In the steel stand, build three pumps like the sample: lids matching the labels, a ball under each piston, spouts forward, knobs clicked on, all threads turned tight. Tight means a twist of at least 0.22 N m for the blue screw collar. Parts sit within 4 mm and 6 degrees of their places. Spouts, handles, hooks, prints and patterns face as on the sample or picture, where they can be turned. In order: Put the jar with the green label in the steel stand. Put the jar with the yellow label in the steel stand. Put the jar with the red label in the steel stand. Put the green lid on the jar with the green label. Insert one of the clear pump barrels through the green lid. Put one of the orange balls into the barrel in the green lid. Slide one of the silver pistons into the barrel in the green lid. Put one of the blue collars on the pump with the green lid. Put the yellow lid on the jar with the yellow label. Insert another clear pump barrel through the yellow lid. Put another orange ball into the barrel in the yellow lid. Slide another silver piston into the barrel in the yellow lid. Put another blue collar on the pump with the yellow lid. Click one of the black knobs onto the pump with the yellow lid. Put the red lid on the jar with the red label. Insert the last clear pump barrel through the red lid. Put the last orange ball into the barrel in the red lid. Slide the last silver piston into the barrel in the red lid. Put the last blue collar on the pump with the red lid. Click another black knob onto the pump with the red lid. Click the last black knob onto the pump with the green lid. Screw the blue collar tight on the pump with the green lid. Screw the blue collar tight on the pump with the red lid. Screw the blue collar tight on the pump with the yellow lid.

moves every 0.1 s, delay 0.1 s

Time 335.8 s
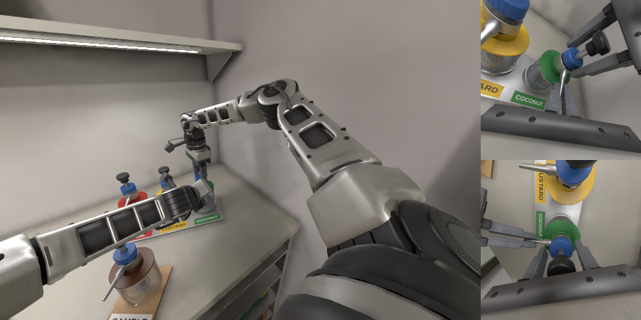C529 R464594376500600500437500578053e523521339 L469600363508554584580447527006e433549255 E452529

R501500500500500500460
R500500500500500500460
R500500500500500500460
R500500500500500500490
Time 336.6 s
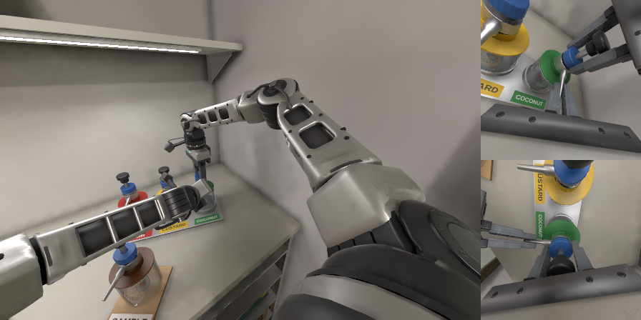C529 R464594376500600500447500585041e523520339 L469600363508554584580447527006e433549255 E452529

R500501500500554500500
R500501500500555500500e497496498
R500501500500554500500
R500501500500554500500
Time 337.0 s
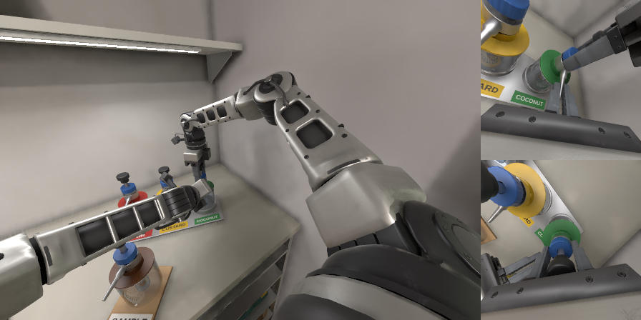C528 R464594376500600500524500597041e521518338 L469600363508554584580447527006e433549255 E452529

R500501500500554500500
R500501500500554500500e498498499
R500501500500551500500e501501501
R500501500500532500500
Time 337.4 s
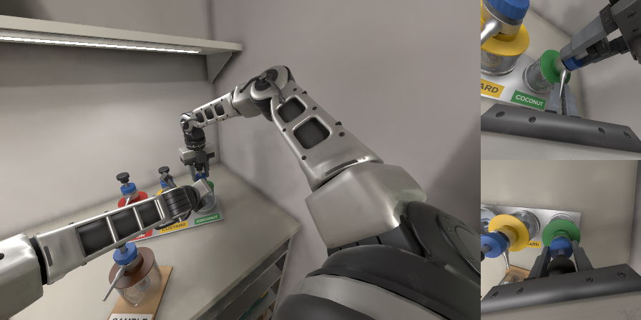C529 R464594376500600500581500558041e520516337 L469600363508554584580447527006e433549255 E452529

R500500500500512500500
hold
hold
hold
